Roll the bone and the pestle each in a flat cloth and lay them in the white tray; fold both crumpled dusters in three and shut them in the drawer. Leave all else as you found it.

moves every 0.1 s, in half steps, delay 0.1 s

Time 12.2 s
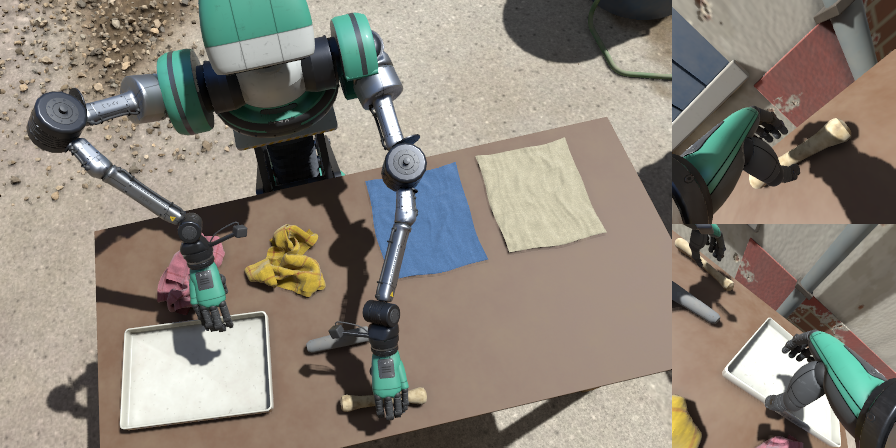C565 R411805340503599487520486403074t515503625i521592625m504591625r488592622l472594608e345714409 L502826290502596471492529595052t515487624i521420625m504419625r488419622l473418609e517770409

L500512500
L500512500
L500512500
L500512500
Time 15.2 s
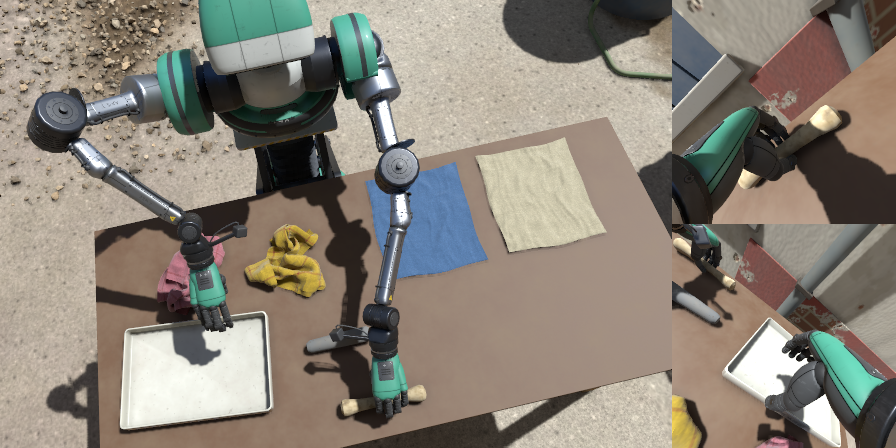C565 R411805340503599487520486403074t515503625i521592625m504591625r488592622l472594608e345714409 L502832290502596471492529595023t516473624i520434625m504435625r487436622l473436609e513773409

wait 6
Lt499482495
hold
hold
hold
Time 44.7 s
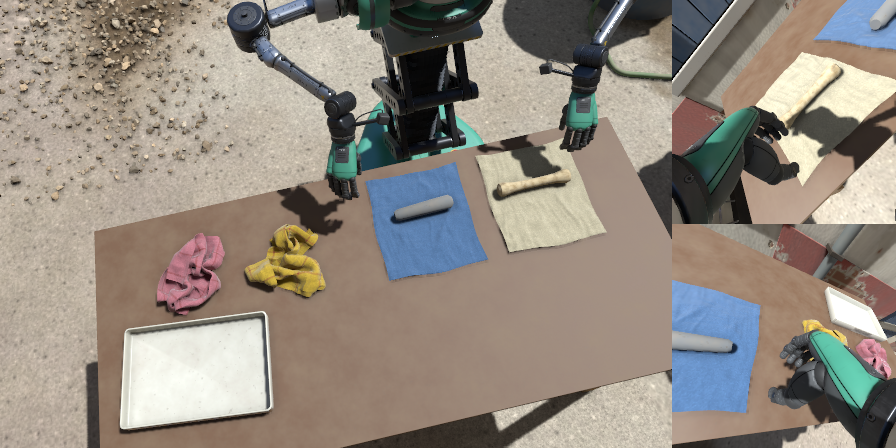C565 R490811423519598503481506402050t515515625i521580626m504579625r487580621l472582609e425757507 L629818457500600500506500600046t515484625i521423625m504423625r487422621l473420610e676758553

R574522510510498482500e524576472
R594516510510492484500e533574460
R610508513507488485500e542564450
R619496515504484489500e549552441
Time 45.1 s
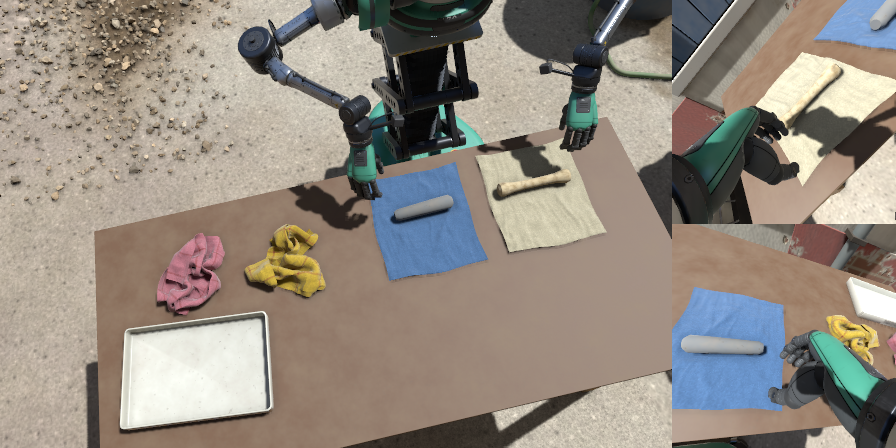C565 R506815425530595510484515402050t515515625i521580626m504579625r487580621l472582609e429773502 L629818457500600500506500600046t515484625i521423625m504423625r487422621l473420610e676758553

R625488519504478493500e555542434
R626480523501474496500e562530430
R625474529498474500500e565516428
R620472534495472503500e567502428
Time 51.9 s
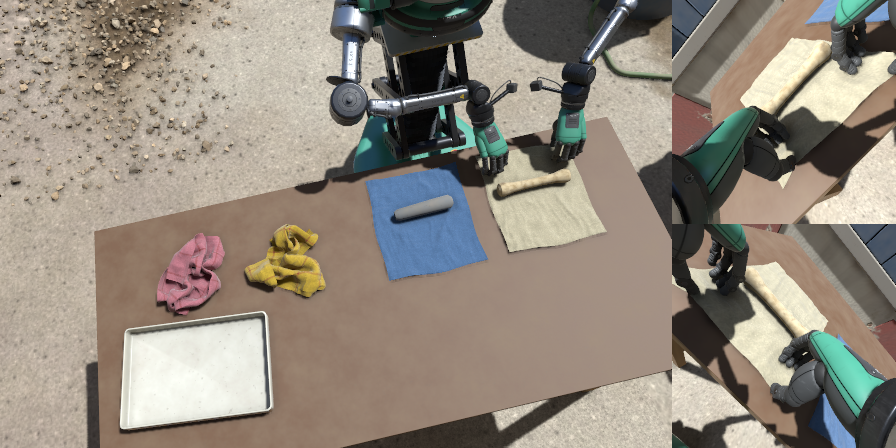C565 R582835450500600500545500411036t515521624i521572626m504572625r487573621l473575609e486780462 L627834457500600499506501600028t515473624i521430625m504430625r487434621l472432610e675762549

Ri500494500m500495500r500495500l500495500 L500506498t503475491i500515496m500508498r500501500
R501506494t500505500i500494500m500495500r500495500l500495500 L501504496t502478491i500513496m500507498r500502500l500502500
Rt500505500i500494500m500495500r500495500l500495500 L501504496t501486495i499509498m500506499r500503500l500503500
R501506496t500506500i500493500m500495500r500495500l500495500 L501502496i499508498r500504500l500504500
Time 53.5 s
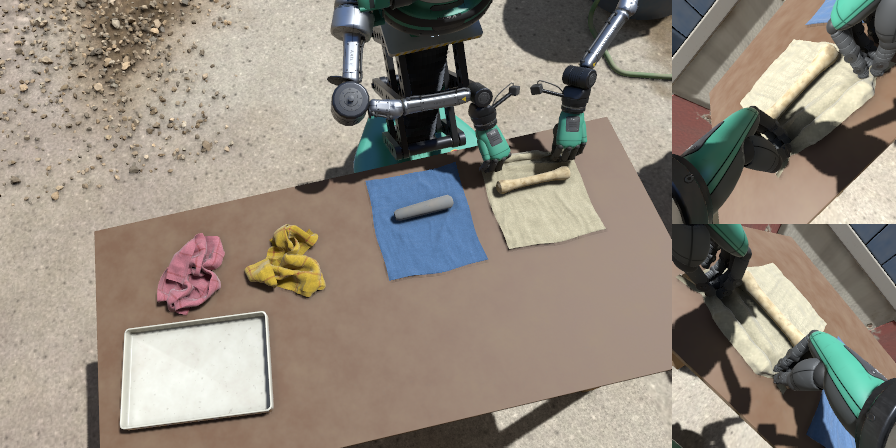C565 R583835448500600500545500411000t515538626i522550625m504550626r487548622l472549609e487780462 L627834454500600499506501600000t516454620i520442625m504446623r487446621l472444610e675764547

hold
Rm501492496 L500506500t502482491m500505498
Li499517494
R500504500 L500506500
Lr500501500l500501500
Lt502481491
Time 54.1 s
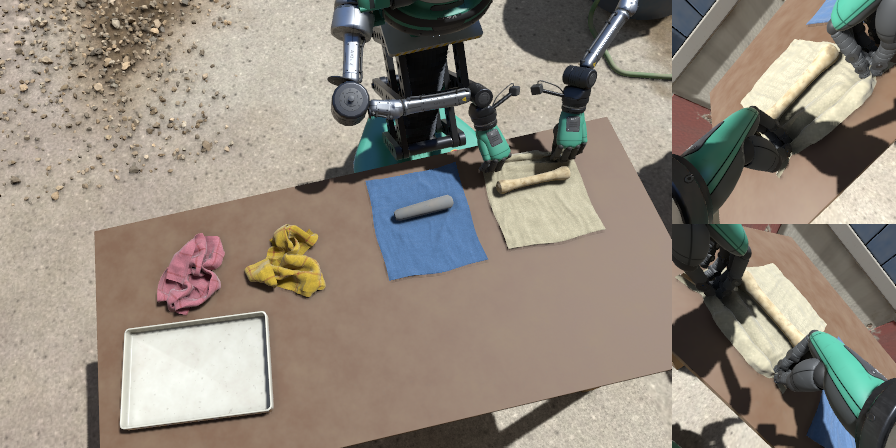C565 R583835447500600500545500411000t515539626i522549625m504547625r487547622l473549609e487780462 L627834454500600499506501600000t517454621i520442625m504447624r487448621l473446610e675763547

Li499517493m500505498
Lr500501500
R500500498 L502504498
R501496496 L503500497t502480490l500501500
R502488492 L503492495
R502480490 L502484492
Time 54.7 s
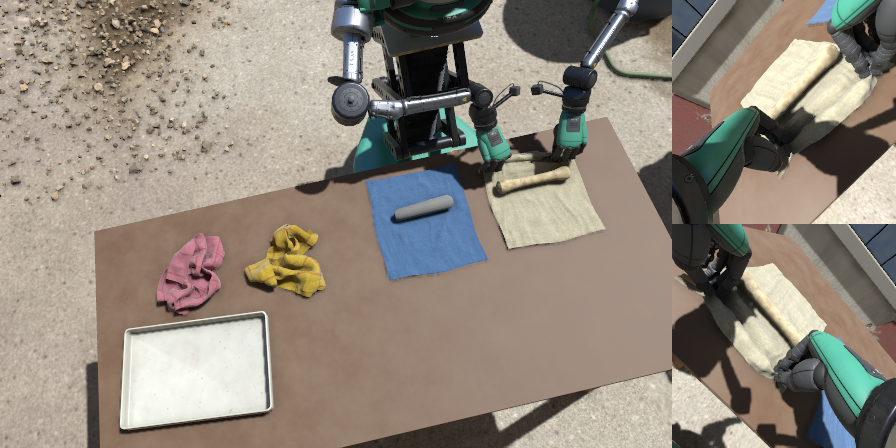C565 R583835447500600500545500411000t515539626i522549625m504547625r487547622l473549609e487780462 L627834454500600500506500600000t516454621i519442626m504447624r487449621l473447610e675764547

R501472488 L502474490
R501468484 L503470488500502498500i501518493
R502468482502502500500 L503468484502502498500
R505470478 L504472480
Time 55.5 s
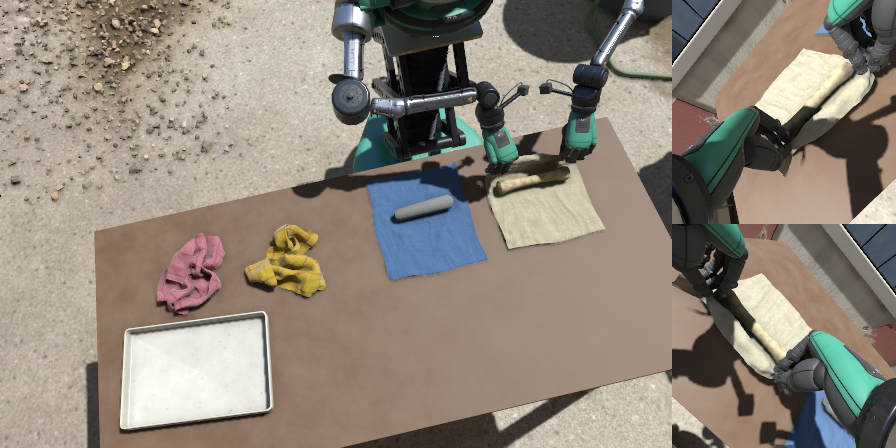C565 R585824439499600502545502411000t515539626i522549625m504547625r487547622l473549609e488775460 L629824447500600502507498600000t517453621i523443626m504447624r487450621l473448610e675762543

R504484470503500503500e510482494 L505482475
R503486476504500501500 L505484478502500498500
R503490484 L505490485502500498500
R502492490 L504494491
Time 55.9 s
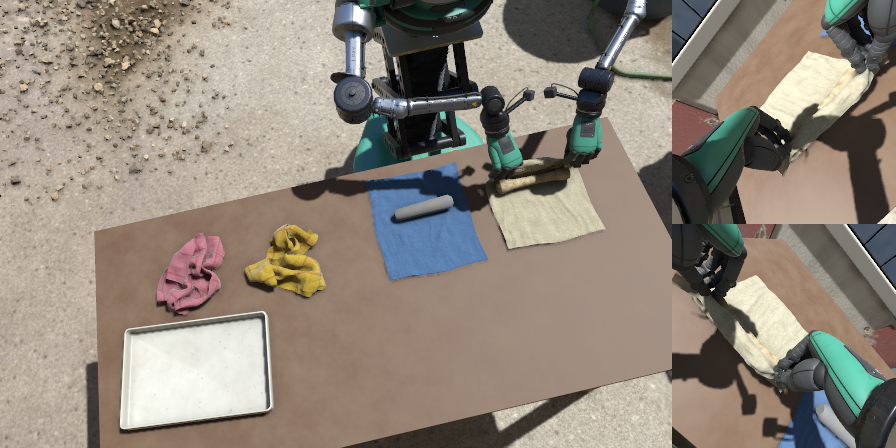C565 R586821434498600505545505411000t515539626i522549625m504548625r487547622l473549609e489772459 L630821442501600505507495600000t517453621i523443626m504447624r487450621l473448610e674763538

hold
R500498498500500502500 L500498500
hold
hold
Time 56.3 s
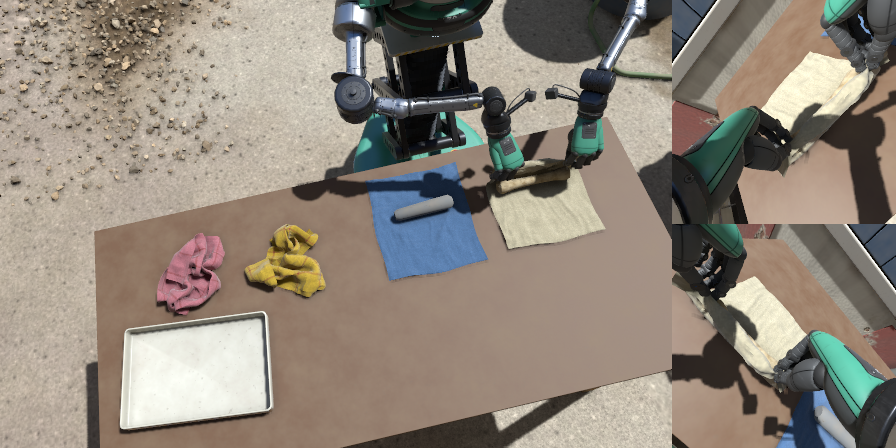C565 R586820433498600505545506411000t515539626i522549625m504548625r487547622l473549609e490772459 L630820441501600505507494600000t517452621i523443626m504447624r487450621l473448610e673763537

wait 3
R498502500
Li497518493
hold
Lm501505498
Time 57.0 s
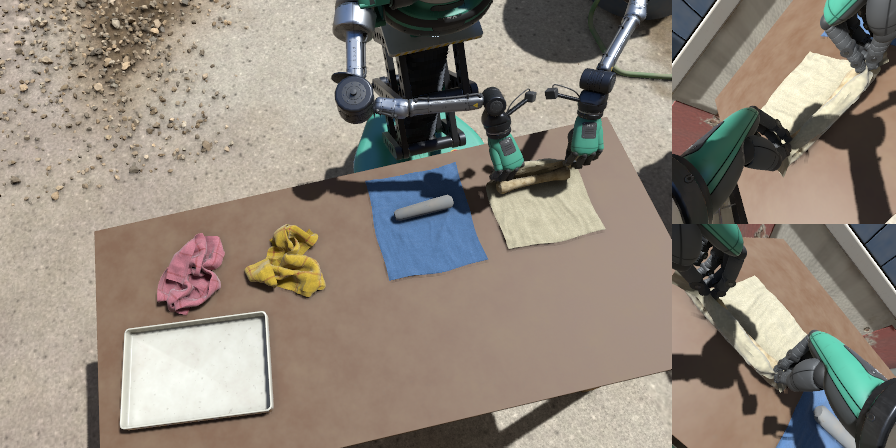C565 R586821433498600505544506411000t515539626i522549625m504548625r487547622l473549609e490772459 L630820441501600505507494600000t517452621i523443626m504447624r487450621l473448610e673763537

Ll500501500
Lt502481491
Lm500506497
hold
Lt502481490i497519492r500501500
Lm501507497l500501500
Li496519492
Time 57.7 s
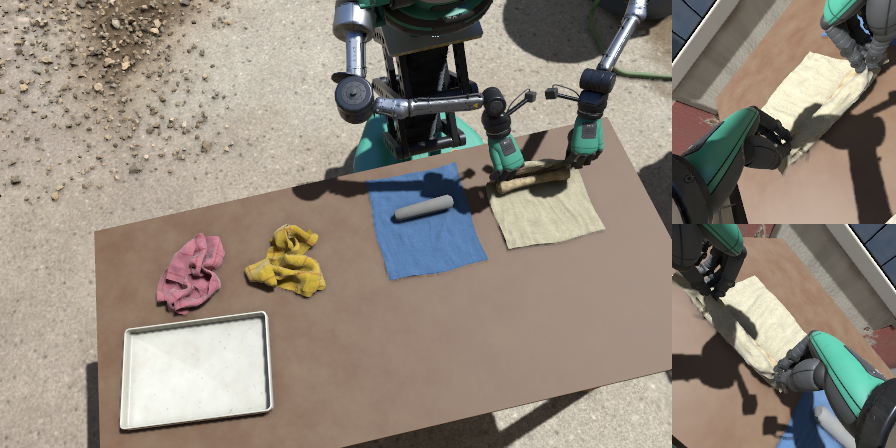C565 R586821433498600505544506411000t515539626i522549625m504548625r487547622l473549609e490772459 L630820441501600505507494600000t517451621i525443626m504448624r487451621l473449610e673763537

hold
hold
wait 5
R498500498 L500500498
R499500494 L501500494502500500500
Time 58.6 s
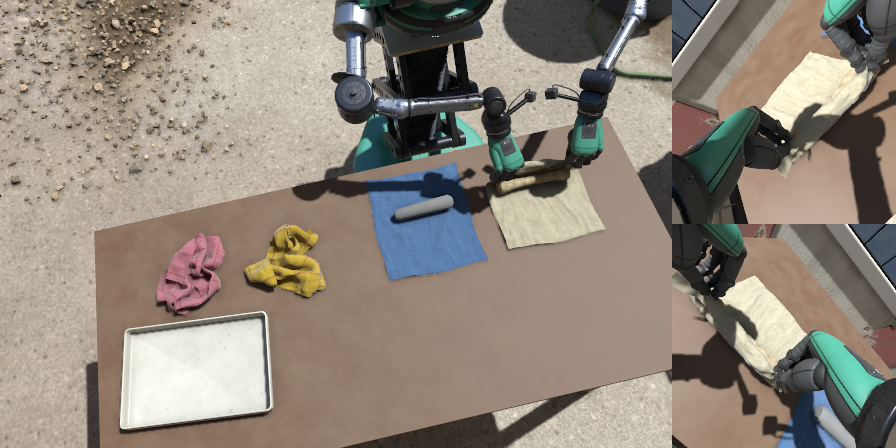C565 R586821433498600505544506411000t515539626i522549625m504548625r487547622l473549609e490772459 L630820441501600505507494600000t517451621i523443626m504448624r487451621l473450610e673763537

R503502486502500500500 L503502488
R505502478504500501500 L504502480504500501500
R506504473 L505504477504500499500
R506504471503500503500 L504504472504500499500
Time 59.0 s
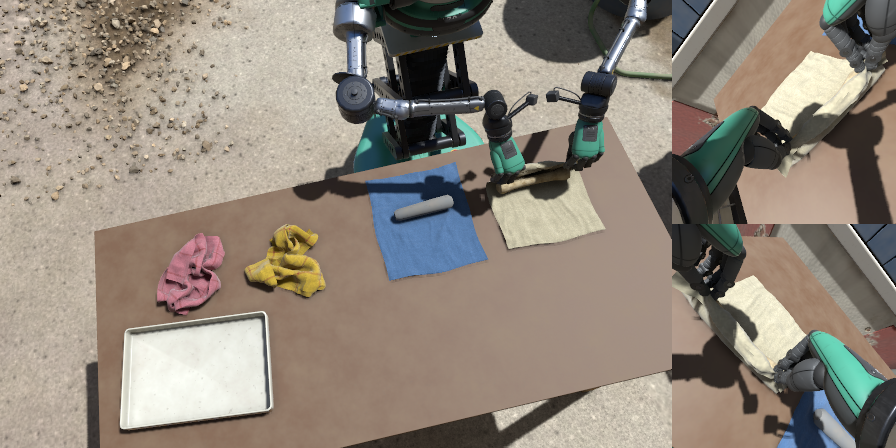C565 R586821430497600506544507411000t515539626i522549625m504548625r487547622l473549609e491772459 L631821439500600507507493600000t517451621i523442626m504448624r487451621l473450610e673763535

R507506469503500503500 L504506472504500499500
R507504467503500503500 L506506471
R507506469504500501500 L506506471504500499500
R507508469506500501500 L504508470506500499500
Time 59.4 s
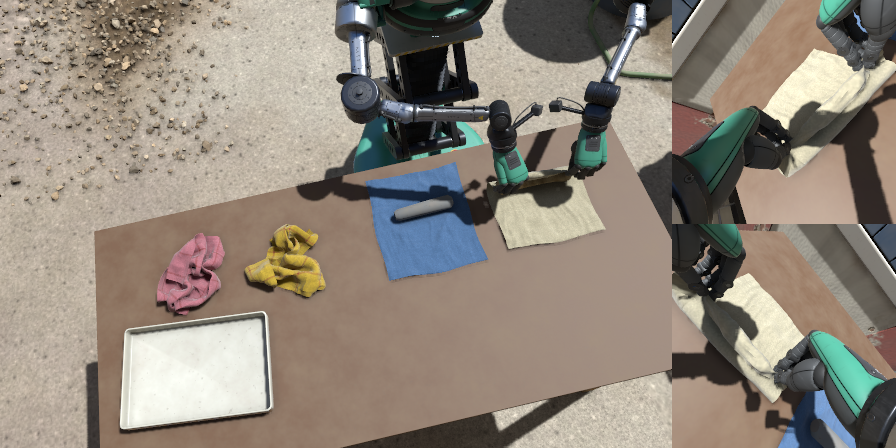C565 R588822424496599509544510411000t515539626i522549625m504548625r487547622l473549609e495772459 L632822434501599510506490599000t517451621i523443626m504448624r487451621l473450610e671765529

R507510469505500503500 L504510470506500499500
R507510469505500503500 L504512470506500499500e486502470
R506512471505500503500 L504512472506500499500e484498468
R506514471505500503500 L504514472506500499500
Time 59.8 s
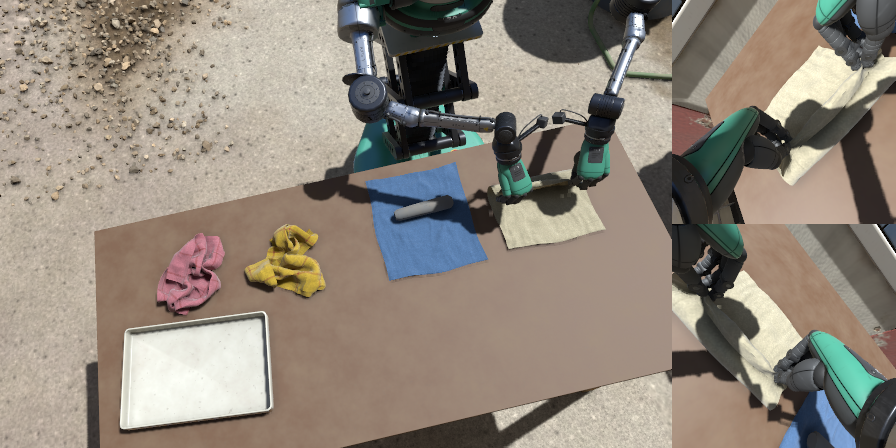C565 R589824418494599513544515411000t515539626i522549625m504548625r487547622l473549609e499772459 L633824428501599515507485599000t517451621i523443626m504448624r487451621l473450610e668766522

R506516473505500503500 L506516473504500499500
R505518475 L505518477504500499500
R504518480504500501500 L504518480504500499500
R503518484 L501516484504500499500
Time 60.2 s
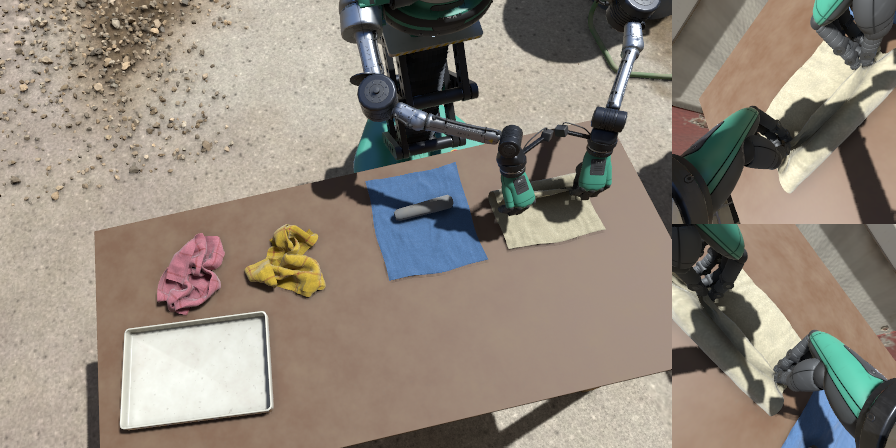C565 R590828412492598517544519412000t515539626i522549625m504548625r487547622l473549609e505772460 L634827422501598519507481598000t517451621i523443626m504448624r487451621l473450610e664767516

R503512488502500500500 L503512488
R502508492 L502506492
L501502496
R500500500
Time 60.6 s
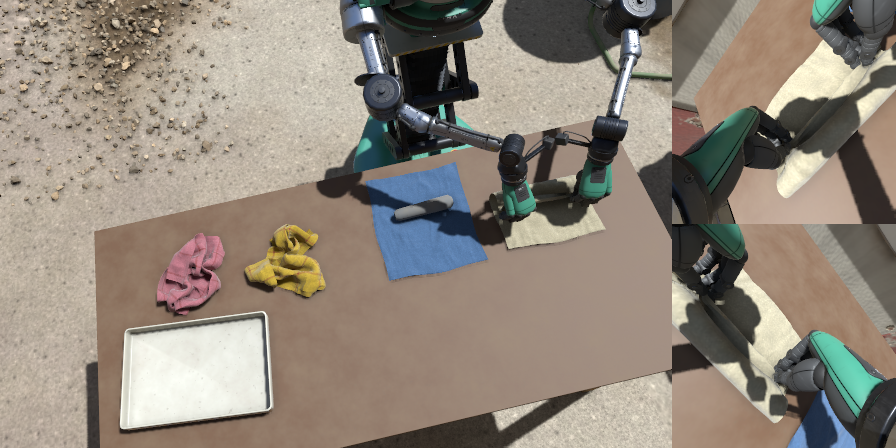C565 R591830410491598519544521412000t515539626i522549625m504548625r487547622l473549609e508773460 L634830420502598521506479598000t517451621i523442626m504448624r487451621l473450610e662768513

hold
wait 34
R500502500 L500502500
R500506500 L500504500502498500500
R500510500502500502500 L500508498
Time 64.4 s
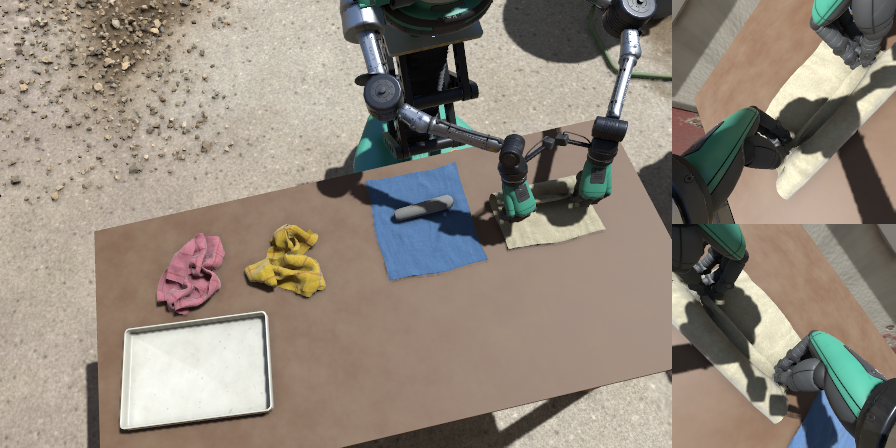C565 R591831409491598519544521412000t515539626i522550625m504548625r487547622l473549609e508773460 L634830420502598521506479598000t516450620i523443626m504449624r487451621l473450610e662768513

R500512500 L500510498
R500510500500500502500 L500510498
R500508500 L500506498
hold
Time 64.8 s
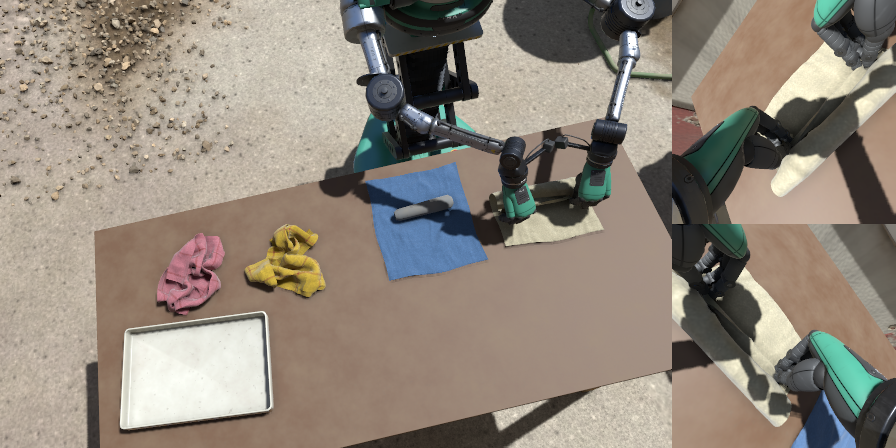C565 R591833409490598519543522413000t515539626i522550625m504548625r487547622l473549609e509773461 L634832419501598522506478597000t516450620i523443626m504449624r487451621l473450610e661769512

hold
L500500502
hold
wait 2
R500498498t504533485i497484493m501494496r500501500l499501500 L500500498498500502500t502485492i497517493m500504498r500499500l500499500
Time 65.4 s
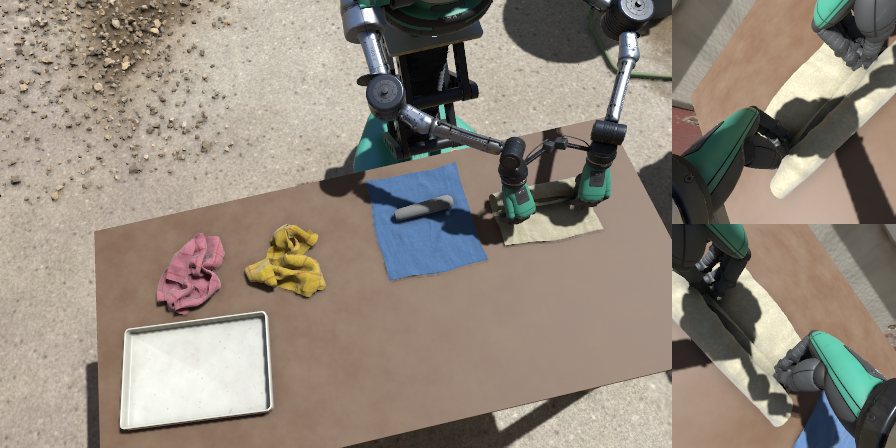C565 R591833409490598519543521412000t515539626i522550625m504548625r487547622l473549609e509774461 L634832419501598522506478597000t516450620i523443626m504449624r487451621l473450610e661769512

Rt502517493i498496498m500503499r500508501l499505500 L498498498t500498498i497508496m500497499r500493501l498493500
R503498497498500500500t501497498i499510501m500513501r500515500l498518501 L499498496t499515503i498496499m500489501r500485501l499488500
R503500495t500488499i499516500m500516501r500516500l500520501 L499498494498500500500t499522504i498491499m500485502r500488500l500487500
R503500495498500498500t502486499i500518499m501516500r500511500l501513500 L499500494t499526505i499492499m500485502r501493499
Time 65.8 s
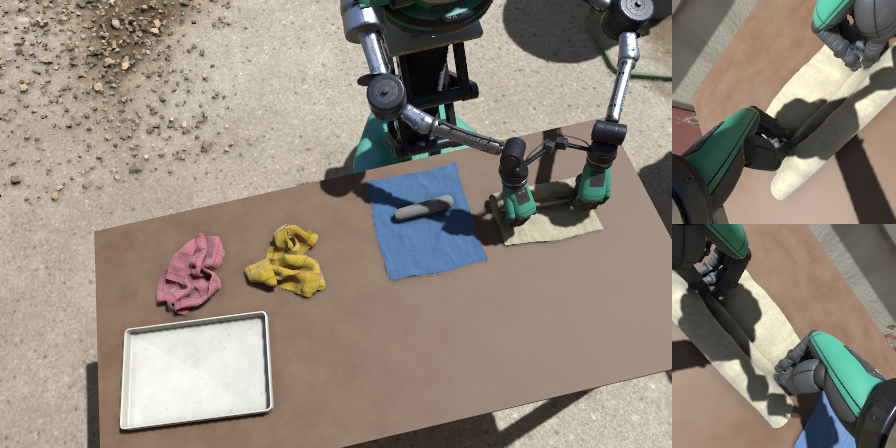C565 R591833409490598518543521412001t514538624i521553626m504556625r487558622l471560610e510773461 L634832418501598521506479598000t516456621i522440626m504443624r487441622l471441610e661769512

R503498495498500498500t500489500i500507498m500508500r500506500l502505499 L499500494498500500500t499514502i500494500m500494501r500494500l501493500
R503498495t500496500i500505499 L499498494498500500500t500505500i500498500
R503498495498500500500i500501500 L499498494t500499500r500497500
R503498495t500501500m500499500 L499498494498500500500i500501500
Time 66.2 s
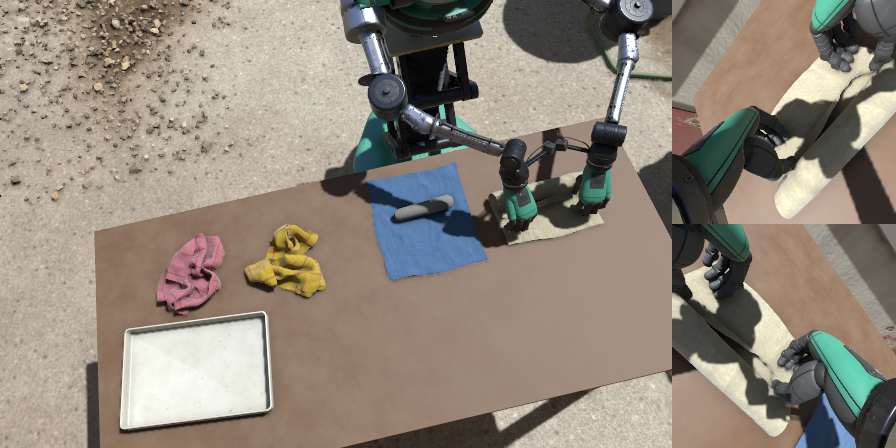C565 R592833407491598517544520412025t515526624i521566625m504567626r487566622l473569610e510773461 L634832417501598519506481598026t515474624i521433625m504433626r487434622l473432610e661769511

R503498495498500500500 L499498494
L499498494498500500500
R500500498498500500500
R500500498
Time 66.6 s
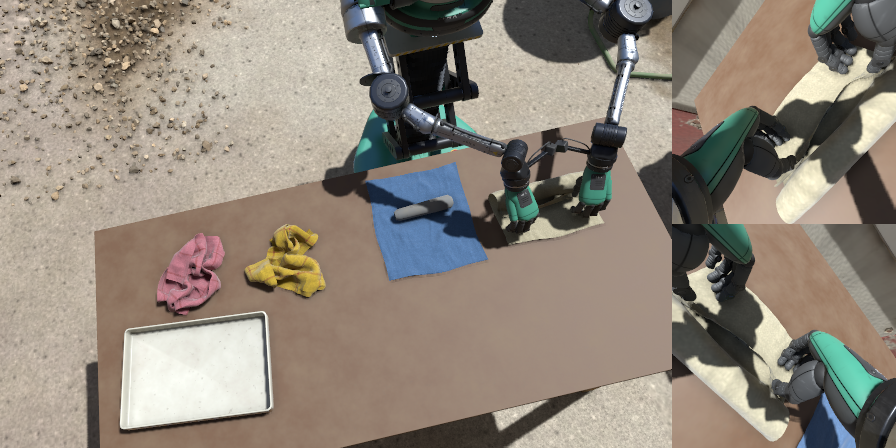C565 R592833406491598516544519412024t515527624i521566625m504566625r487567622l473569609e511773461 L634832415501598518506482598024t515473624i521434625m504433626r488433622l473432610e660769511

L500500500
hold
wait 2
R500496498 L500496500498500502500
R501494496498500498500 L501494496
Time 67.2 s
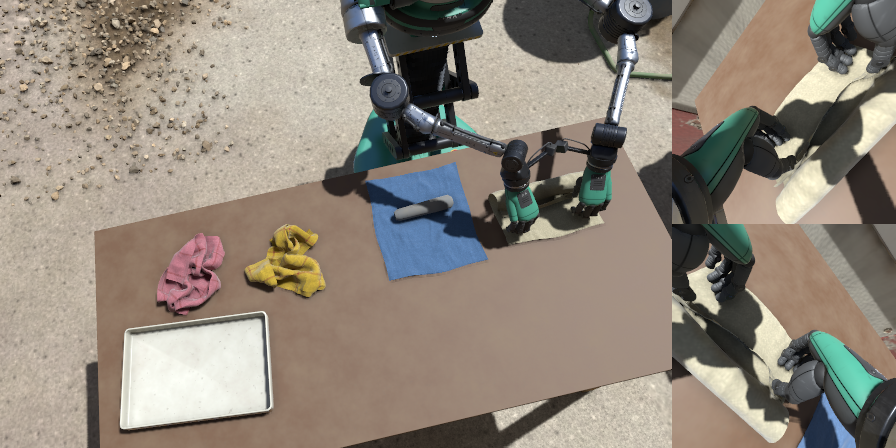C565 R593833406491598516544518412024t515527624i521566625m504566625r487567622l473569609e511773461 L634832415501598518506482598024t515473624i521434625m504433626r488433622l473432610e660769511

R502488492495500497500e493490494 L502490492494500501500
R500484490493500496500 L501484488492500500500
R497476485493500496500 L501478484490500500500
R493472484491500496500 L501472484488498499500
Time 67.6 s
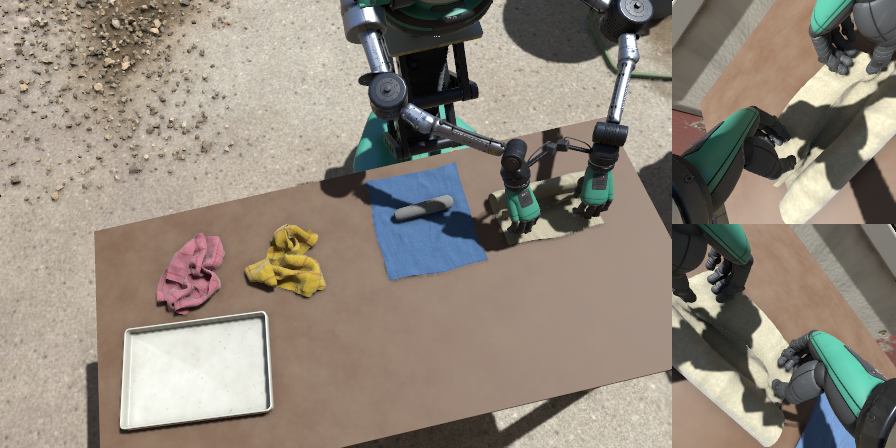C565 R593831404493599512544514411024t515527624i521566625m504566625r487567622l473569609e510772460 L634830413501599514506486599024t515473624i521434625m504433626r488433622l473432610e661769511

R484468488491500496500 L500468492485498501500
R473466494493500496500 L500466500484496501500
R462462498493500496500 L499464506482496500500
R453460500493500496500 L497464512482494500500e522486531
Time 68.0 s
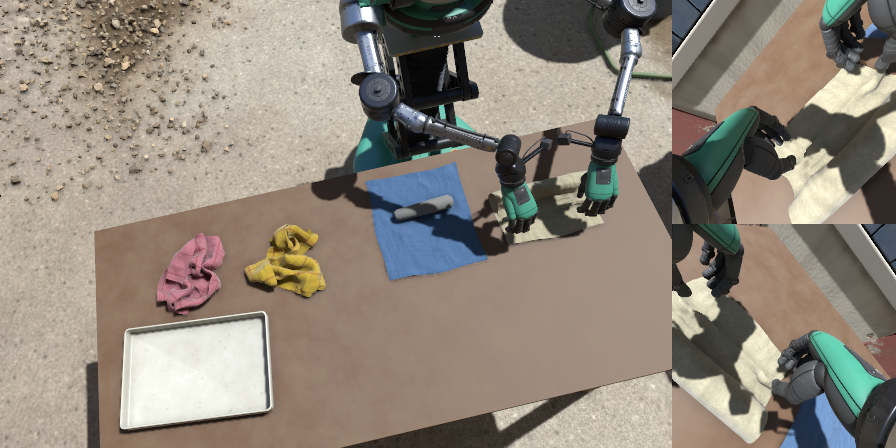C565 R589824402496600507544508411024t515527624i521566625m504566625r487567622l473569609e505770459 L635824411500600504504496600024t515473624i521434625m504433626r488433622l473432610e662768513

R448460503495500497500 L497462514481494502500
R446462505495500497500 L497462514479494502500
R452468504 L499468514482494500500
R461472502497500497500 L499474512486494499500
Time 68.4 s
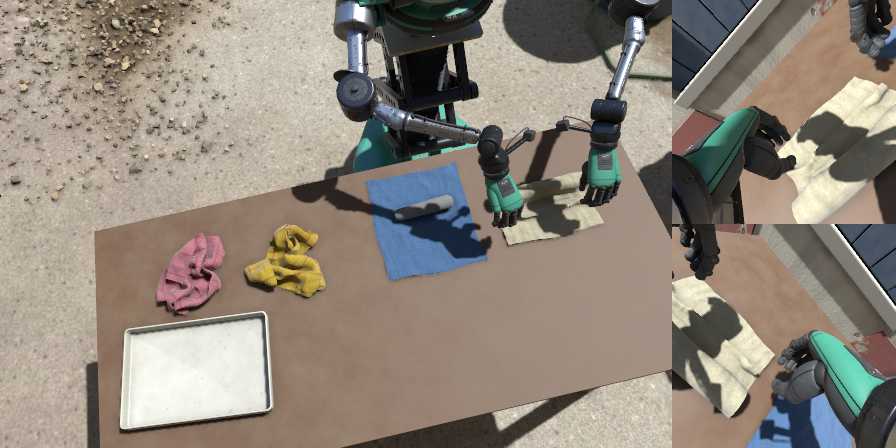C565 R579817402499600502544502410024t515527624i521566625m504566625r487567622l473569609e492768458 L634816413500599489500511599024t515473624i521434625m504433626r488433622l473432610e667766520

R475480503 L500482508492496500500
R483488502 L499490504494498501500
L500494502
R498498500 L500498502
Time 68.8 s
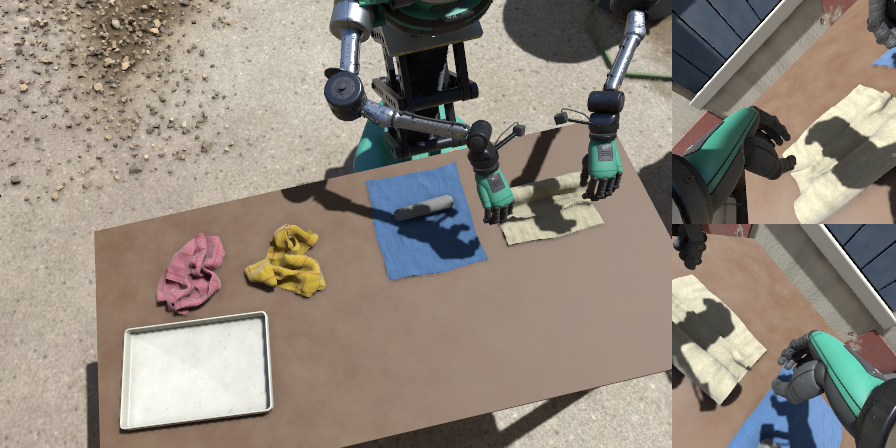C565 R574813402500600501544501410024t515527624i521566625m504566625r487567622l473569609e485768458 L634813415500599483497517599024t515473624i521434625m504433626r488433622l473432610e669766524

hold
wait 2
Lt504498500i500495501
Lt527487497i501477501m500488503r499494501l500498500
Lt546468485i503447491m500456502r498473503l497492500
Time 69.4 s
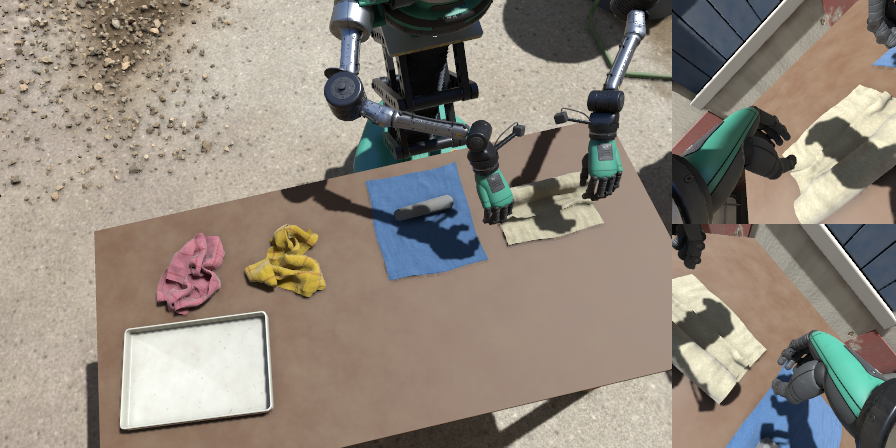C565 R574813402499600501544501410024t515527624i521566625m504566625r487567622l473569609e485767458 L634813415500599483497517599025t518471624i521431626m504433626r488433622l473432610e669766524

Lt545451469i504441480m500437492r496445493l492472495
Lt521443458i504450472m501432474r496435478l489455482
Lt497453462r497456478l491459478
Lt487473479m501481485l496475482
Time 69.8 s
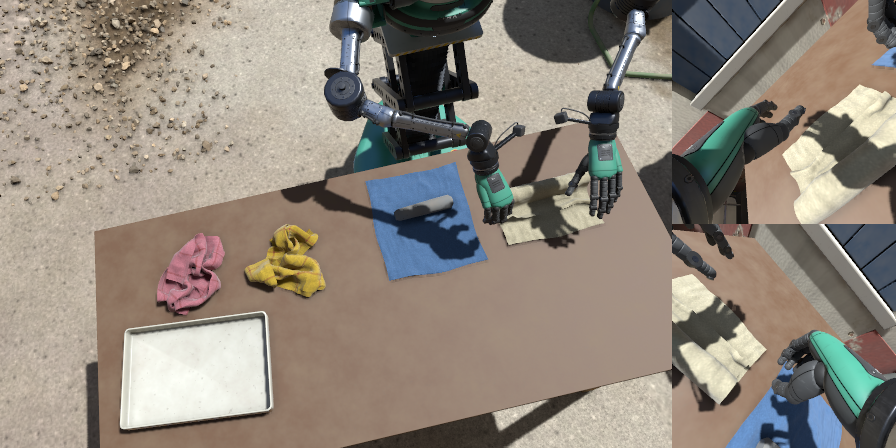C565 R574813402499600501544501410024t515527624i521566625m504566625r487567622l473569609e485767458 L634813415500599483497517599039t570415588i526364604m504359613r483369611l463394600e669766524

Lt489489493i501496496m500494493r500491491l499490491
Lt494497499m500497497l499496496
L498500502t497499501r500496496
L493504505496498499500t498499500
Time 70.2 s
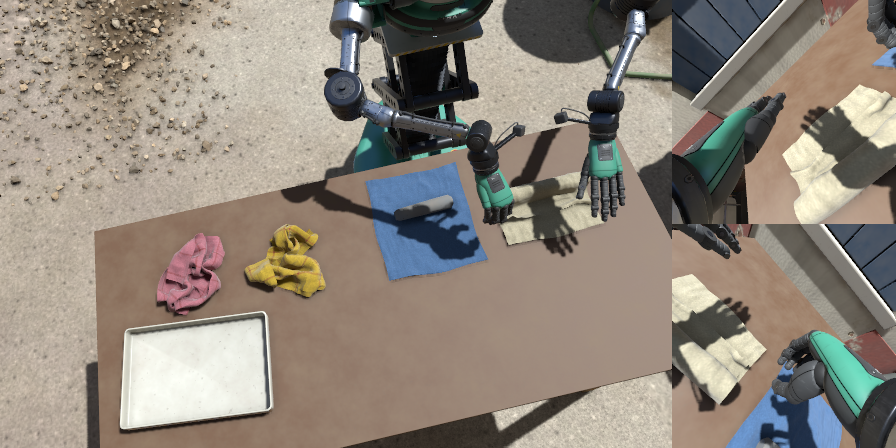C565 R574813402499600501544501410024t515527624i521566625m504566625r487567622l473569609e485767458 L634813415500599483497517599030t556397575i527357597m504347602r483355598l460377585e669766524

L483508513492496498500
L471514520488494499500
L458520526484490499500t502500499
L448526532480488498500t501500500
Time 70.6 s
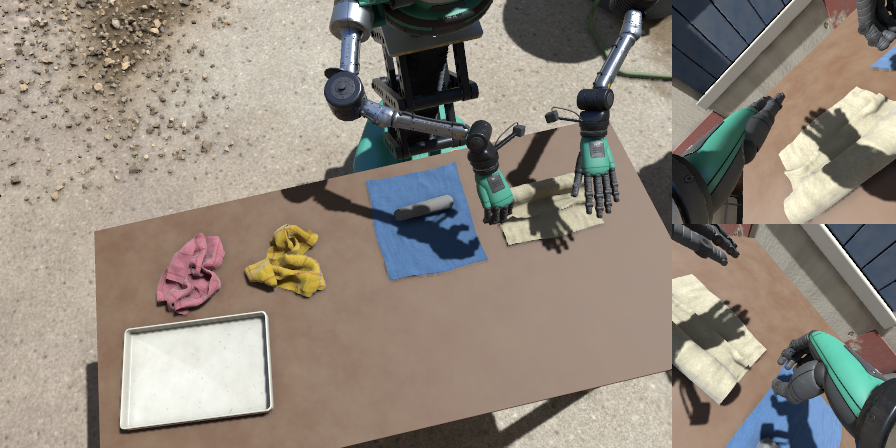C565 R574813402499600501544501410024t515527624i521566625m504566625r487567622l473569609e485767458 L630815417502597477494523597029t556396575i527357597m504347602r483355597l460377585e669767526

L443530535478488497500t501500500
L443530535478488497500t501500500
L446532533478488497500e490534500
L452534531480490498500
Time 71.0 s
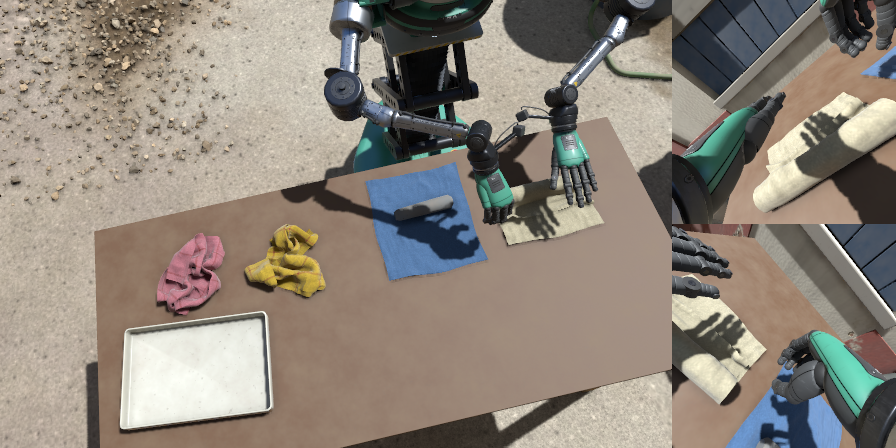C565 R574813402499600501544501410024t515527624i521566625m504566625r487567622l473569609e485767458 L619821423506593463486538592030t557397574i527357597m504347602r483355597l460377585e668774529

L462542527486492499500t498499500
L473552523492496498500
L480556516496498499500
L487554514t501500500
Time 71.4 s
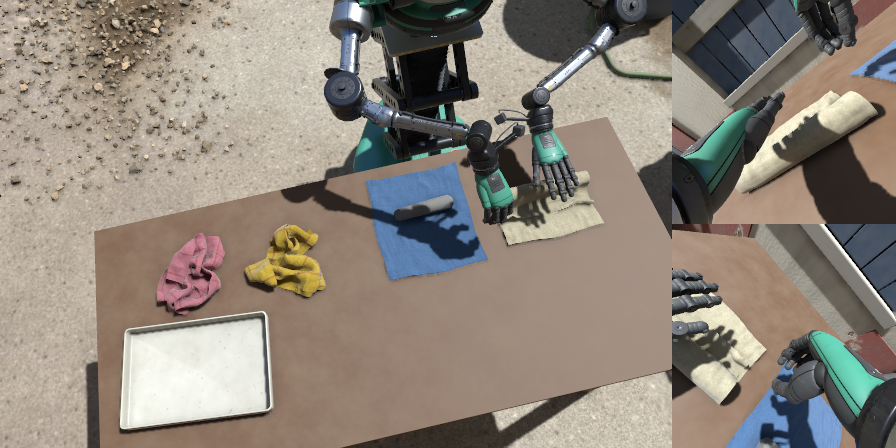C565 R574813402499600501544501410024t515527624i521566625m504566625r487567622l473569609e485767458 L612830428509589455482546587029t556396574i527357597m504347602r483355597l460377585e666781528

L492542510
L496528507
L497514503t499500500
L500506502
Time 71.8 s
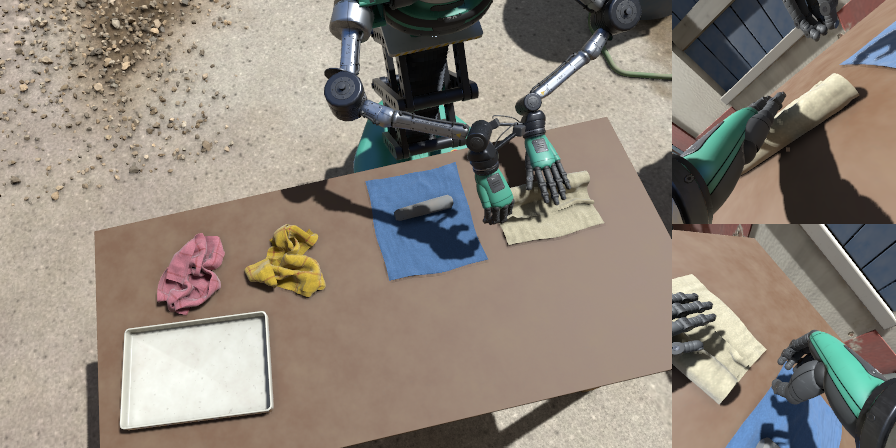C565 R574813402499600501544501410024t515527624i521566625m504566625r487567622l473569609e485767458 L610838430509589455482546587030t558397574i527357597m504347602r483355597l460377585e664785529

hold
hold
Lt498499500
Lt500500501
